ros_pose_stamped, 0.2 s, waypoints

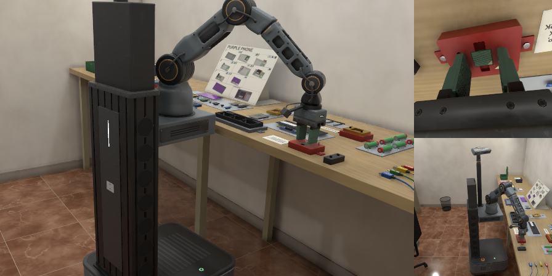R 258 -457 40, 0 0 -100, 13 99 0, 39. Base. Camera -895 -1142 422, 67 68 -29, 72 -69 4
pose: {position: {x: 0.2581, y: -0.4572, z: 0.0403}, orientation: {x: -0.067, y: -0.998, z: -0.002, w: 0.000}}
gripper: {position: 0.0388}
base: {forward: 0.0000, left: 0.0000, turn_left: 0.000}

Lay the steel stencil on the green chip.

pose: {position: {x: 0.2691, y: -0.4483, z: 0.0731}, orientation: {x: -0.067, y: -0.998, z: 0.002, w: -0.002}}
gripper: {position: 0.0744}
